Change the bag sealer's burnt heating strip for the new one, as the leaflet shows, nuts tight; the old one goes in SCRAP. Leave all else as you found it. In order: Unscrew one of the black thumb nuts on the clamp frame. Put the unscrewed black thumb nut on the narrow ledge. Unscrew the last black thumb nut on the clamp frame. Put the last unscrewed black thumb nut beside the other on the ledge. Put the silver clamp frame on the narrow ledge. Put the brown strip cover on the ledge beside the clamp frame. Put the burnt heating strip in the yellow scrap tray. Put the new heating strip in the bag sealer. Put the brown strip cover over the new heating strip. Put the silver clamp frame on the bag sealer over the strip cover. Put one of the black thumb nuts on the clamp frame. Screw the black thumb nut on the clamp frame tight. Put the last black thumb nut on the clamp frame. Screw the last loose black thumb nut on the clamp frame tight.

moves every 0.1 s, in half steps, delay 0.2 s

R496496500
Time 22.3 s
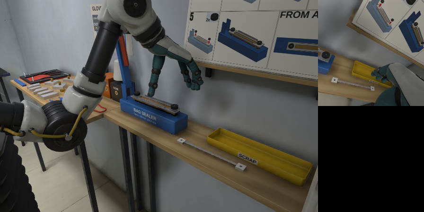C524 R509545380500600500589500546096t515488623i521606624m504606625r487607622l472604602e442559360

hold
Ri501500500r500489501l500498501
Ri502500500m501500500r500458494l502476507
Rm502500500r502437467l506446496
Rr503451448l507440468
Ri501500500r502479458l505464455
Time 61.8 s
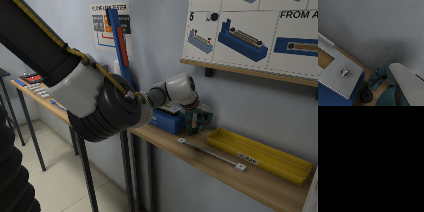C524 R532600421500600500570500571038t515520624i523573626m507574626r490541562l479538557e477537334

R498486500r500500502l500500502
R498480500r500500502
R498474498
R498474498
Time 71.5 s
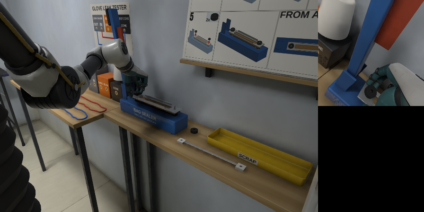C524 R473579465496600505558499582036t514523624i524574626m506576626r490540566l479539560e439536365

R565496478i500501500
R548496446m500501500
R522496431t490506500
R478496449t489511499
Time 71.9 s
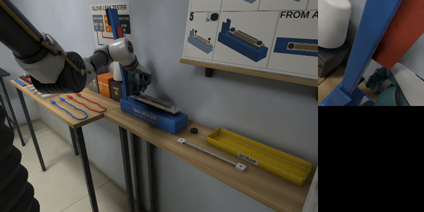C524 R478579470494600505557499582039t526517625i524571625m506571625r490540566l479539560e444531370

R443498478t496503499
R432500516
R437500546t501499500
R470500557i501490499
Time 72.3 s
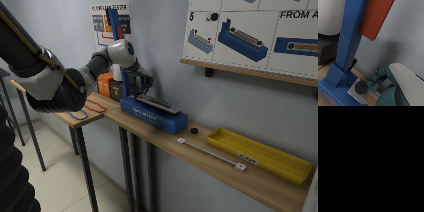C524 R478578460496600505557498582035t514524624i523575626m506573625r490540566l479539560e444538361

R510498550t501499501m501494499
R551494520i500499500
R564494486m500499500
R541496459i500501500
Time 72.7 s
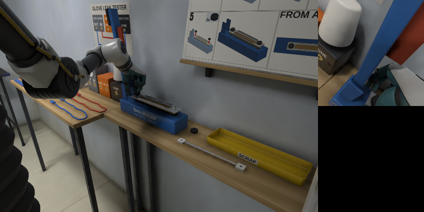C524 R474579471496600504557499582033t514522624i524570625m506571625r490540566l479539560e442531371

R514496447t490506499m500501500
R487496472t489511498
R468498503t497504499
R472496513t500501500
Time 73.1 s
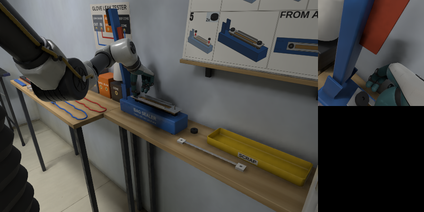C524 R480579465495600504557499582037t517519625i524571625m506571625r490540566l479539560e445535365

R486496506t501499500
hold
R498496496
R496496498
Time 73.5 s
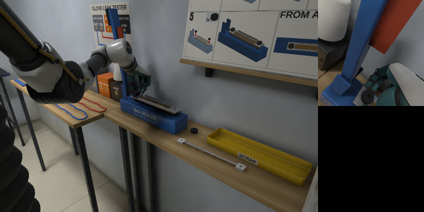C524 R477579465495600504557499582033t514523624i524571625m506572625r490540566l479539560e443535366

R474496513
R461496529
R493496530
R539496517
